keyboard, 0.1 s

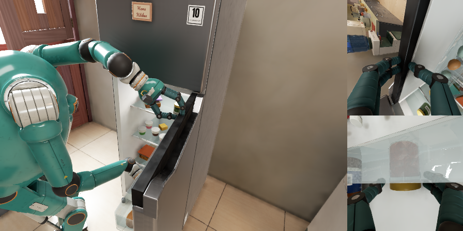R -2 789 579, 74 44 -52, 57 0 82, 81, tips 0 -51 146, 12 47 147, -12 47 146. L 36 291 543, 79 61 -5, -61 79 4, 15, tips 0 15 144, 12 -17 146, -12 -17 146. Camera 1367, 4 48 87, 100 -8 0

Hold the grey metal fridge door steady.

R> a10 r11 w5 x1 thumb 0 3 0 L> z4 thumb 0 2 0 index 0 -1 0 middle 0 -1 0
